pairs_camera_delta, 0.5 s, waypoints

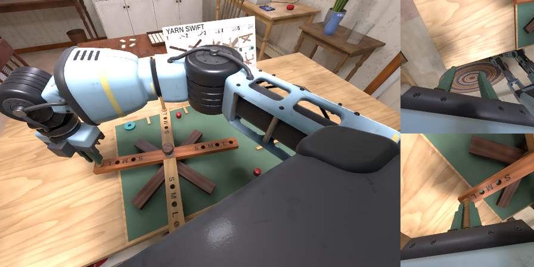R -284 64 440, 0 62 78, 99 11 -8, 11. L -459 148 197, 0 62 78, 99 12 -10, 50. Base. Head -30 51. Camera 1312, 0 -62 -78

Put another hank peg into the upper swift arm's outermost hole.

R: position x=+0 y=+5 z=+8 rotation rx=+0.0 ry=+0.1 rz=-0.1 grip=-11 | L: position x=+0 y=+0 z=+0 | base forward=+0 left=+0 turn_left=+0.0
